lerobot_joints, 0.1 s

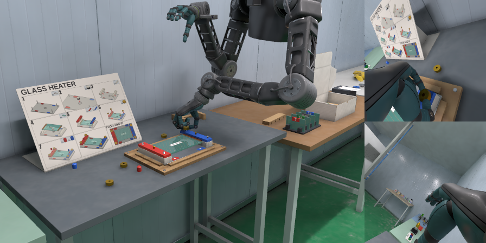R joints 10 6 -27 141 28 -64 -6, 419 42 449, 46 54 -70, 44 54 71, 96, tips 15 -12 123, 21 106 124, 4 106 125, -13 107 122. L joints 12 31 -58 112 -4 -69 56, 404 71 49, -1 1 -100, -99 15 1, 10, tips 18 -29 106, 18 -64 108, 6 -44 70, -10 -40 62. Torso joints 527. Base. Camera 746 1420 546, -22 -92 -31, -97 24 0
{"right_j1.pos": 10.1, "right_j2.pos": 6.2, "right_j3.pos": -27.3, "right_j4.pos": 141.3, "right_j5.pos": 27.8, "right_j6.pos": -64.1, "right_j7.pos": -5.9, "right_grip.pos": 100, "right_thumb_x.pos": 15.0, "right_thumb_y.pos": -12.0, "right_thumb_z.pos": 123.1, "right_index_x.pos": 21.1, "right_index_y.pos": 105.7, "right_index_z.pos": 124.2, "right_middle_x.pos": 4.0, "right_middle_y.pos": 106.3, "right_middle_z.pos": 125.3, "right_ring_x.pos": -12.5, "right_ring_y.pos": 106.7, "right_ring_z.pos": 121.6, "left_j1.pos": 11.6, "left_j2.pos": 31.3, "left_j3.pos": -57.5, "left_j4.pos": 111.6, "left_j5.pos": -3.6, "left_j6.pos": -68.7, "left_j7.pos": 56.2, "left_grip.pos": 10, "left_thumb_x.pos": 17.9, "left_thumb_y.pos": -29.2, "left_thumb_z.pos": 106.2, "left_index_x.pos": 18.4, "left_index_y.pos": -63.9, "left_index_z.pos": 107.6, "left_middle_x.pos": 6.4, "left_middle_y.pos": -43.8, "left_middle_z.pos": 70.3, "left_ring_x.pos": -10.0, "left_ring_y.pos": -40.4, "left_ring_z.pos": 62.2, "t1.pos": 527.1, "forward.pos": 0.0, "left.pos": 0.0, "turn_left.pos": 0.0}

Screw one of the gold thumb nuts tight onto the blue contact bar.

{"right_j1.pos": 10.1, "right_j2.pos": 6.3, "right_j3.pos": -27.2, "right_j4.pos": 141.3, "right_j5.pos": 27.8, "right_j6.pos": -64.2, "right_j7.pos": -5.9, "right_grip.pos": 100, "right_thumb_x.pos": 14.9, "right_thumb_y.pos": -12.0, "right_thumb_z.pos": 123.1, "right_index_x.pos": 21.1, "right_index_y.pos": 105.6, "right_index_z.pos": 124.3, "right_middle_x.pos": 3.9, "right_middle_y.pos": 106.3, "right_middle_z.pos": 125.3, "right_ring_x.pos": -12.6, "right_ring_y.pos": 106.7, "right_ring_z.pos": 121.6, "left_j1.pos": 21.2, "left_j2.pos": 40.3, "left_j3.pos": -64.0, "left_j4.pos": 110.5, "left_j5.pos": 18.9, "left_j6.pos": -50.7, "left_j7.pos": 30.2, "left_grip.pos": 0, "left_thumb_x.pos": 19.9, "left_thumb_y.pos": -52.9, "left_thumb_z.pos": 94.0, "left_index_x.pos": 22.4, "left_index_y.pos": -41.9, "left_index_z.pos": 94.6, "left_middle_x.pos": 6.4, "left_middle_y.pos": -43.8, "left_middle_z.pos": 68.1, "left_ring_x.pos": -9.9, "left_ring_y.pos": -40.3, "left_ring_z.pos": 60.1, "t1.pos": 527.0, "forward.pos": 0.1, "left.pos": 0.1, "turn_left.pos": 0.0}
